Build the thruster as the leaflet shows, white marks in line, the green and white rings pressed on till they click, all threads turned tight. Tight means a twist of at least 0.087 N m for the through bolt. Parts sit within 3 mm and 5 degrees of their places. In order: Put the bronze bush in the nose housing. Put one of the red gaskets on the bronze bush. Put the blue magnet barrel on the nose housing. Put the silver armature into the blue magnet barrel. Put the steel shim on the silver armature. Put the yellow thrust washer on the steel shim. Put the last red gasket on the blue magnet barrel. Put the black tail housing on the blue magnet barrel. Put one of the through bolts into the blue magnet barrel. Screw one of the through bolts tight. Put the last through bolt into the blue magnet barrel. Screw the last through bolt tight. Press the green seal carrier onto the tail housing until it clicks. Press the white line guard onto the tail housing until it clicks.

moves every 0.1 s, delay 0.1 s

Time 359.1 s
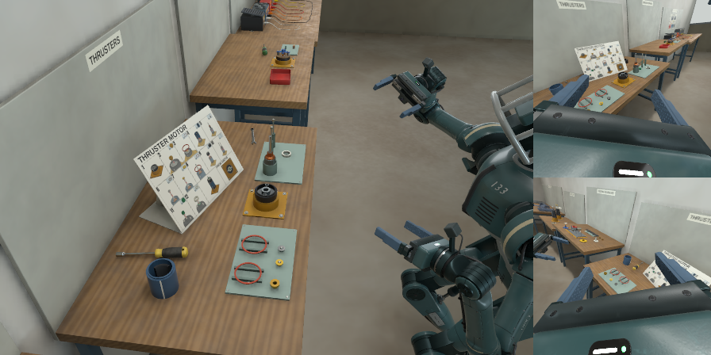C537 R591636530420507440443459571110e657685611 L579672434442508581579531553110e639737384

hold
R500499500 L500498500
R500495500e500495500 L500495500e500495500
R500489500e500489500 L500490500e501489501
R500483500e501483500 L500484500e501484501
R500480500e500480500 L500480500e500480500
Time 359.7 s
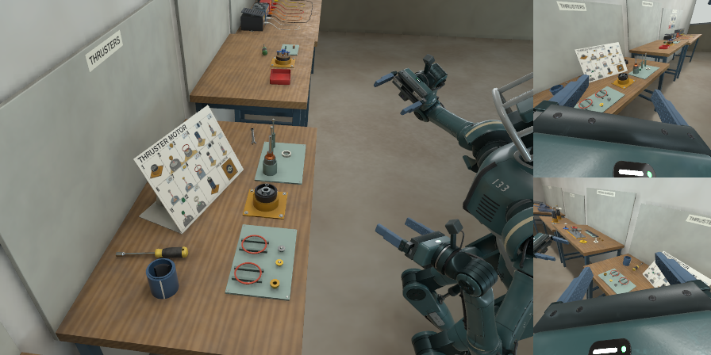C537 R591632530420507440443459571110e657682611 L579669434442508581579531553110e639735384

R500476500e498477499 L500475500e498476498
R500473500e496476499 L500473500e496474497
R500476500e497478499 L500476500e498477499
R500479500e500479500 L500479500e500479500
R500480500e501479500 L500480500e501480500
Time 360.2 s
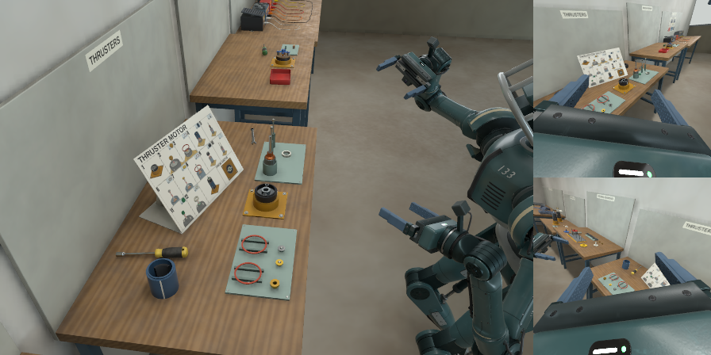C537 R591619530420507440443459571110e656671610 L579656434442508581579531553110e637723383

R500479500e500479500 L500479500e500480500
R500479500e500479500 L500480500e501480501
R500480500e501479500 L500480500e501480501
R500479500e501479500 L500479500e500479500
R500480500e501479500 L500479500e500479500
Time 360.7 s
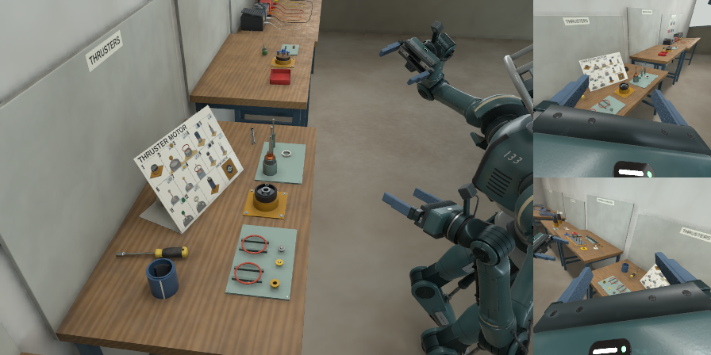C537 R591608530420507440443459571110e656659610 L579645434442508581579531553110e638711383

R500479500e500479500 L500479500e501479500
R500477500e500478500 L500478500e500478500
R500478500e500478500 L500478500e500479500
R500478500e500479500 L500478500e500478500
R500479500e500479500 L500479500e501479500
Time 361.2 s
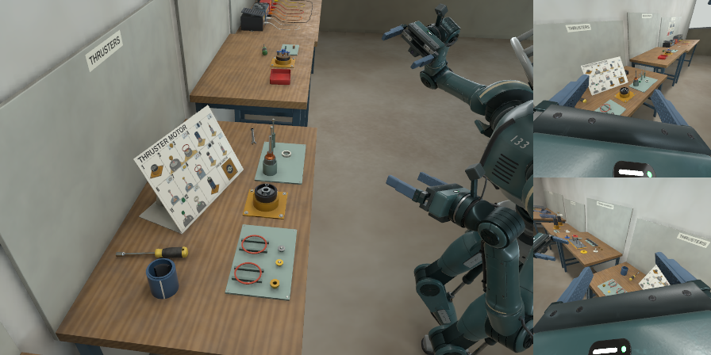C537 R591596530420507440443459571110e656648610 L579633434442508581579531553110e637700383

R500479500e501479500 L500479500e500479500
R500480500e501479500 L500479500e500479500
R500480500e501480500 L500480500e501480501
R500483500e503481501 L500483500e503482502
R500487500e505484502 L500487500e504486503
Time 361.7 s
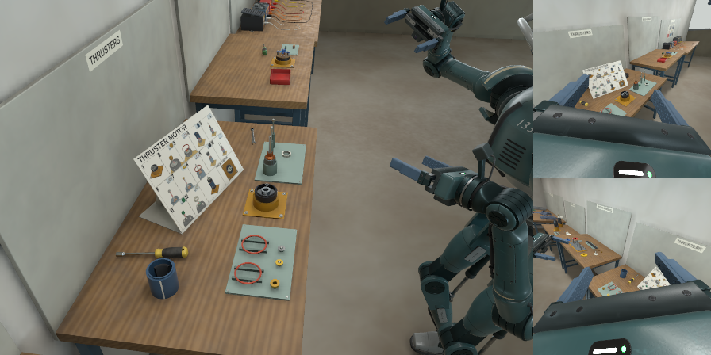C537 R591585530420507440443459571110e656636610 L579622434442508581579531553110e638688383

R500492500e504490501 L500493500e503492502
R500497500e502496501 L500497500
Re499499499
hold
hold
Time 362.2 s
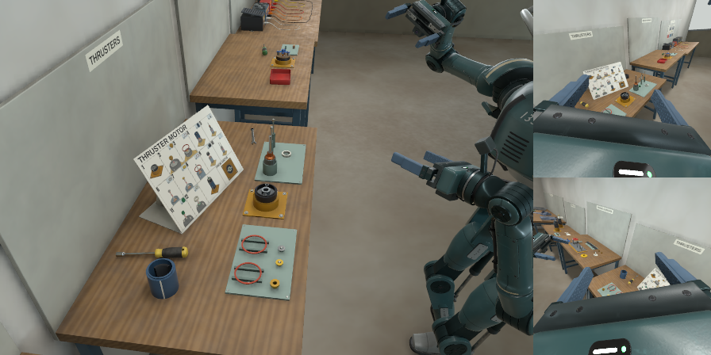C537 R591583530420507440443459571110e658632611 L579619434442508581579531553110e639685384

hold
B501500500
B507498500
B517494499
B528491499
B538488499
B546486499
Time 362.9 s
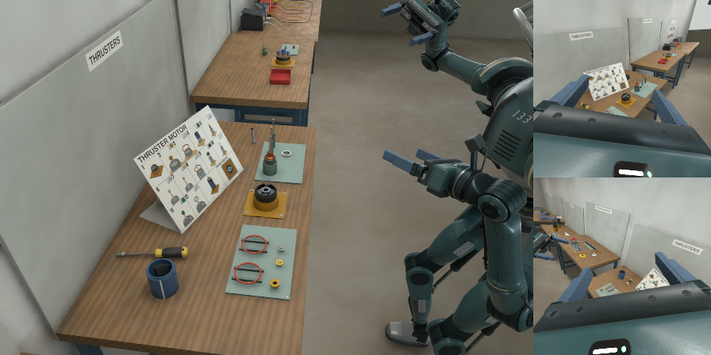C537 R585583533420507440443459571110e652632614 L573619437442508581579532553110e632684387

R499500500 B553483499
B558482498
B563480498
B565480498
B565480498
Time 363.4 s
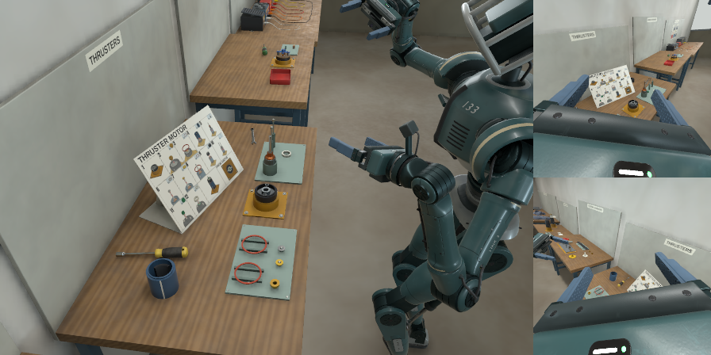C537 R558583545420507441443459571110e625632626 L545619450443508582579531552110e604684399

B563480498
B560481498
B557482498
B551484499
B543486499
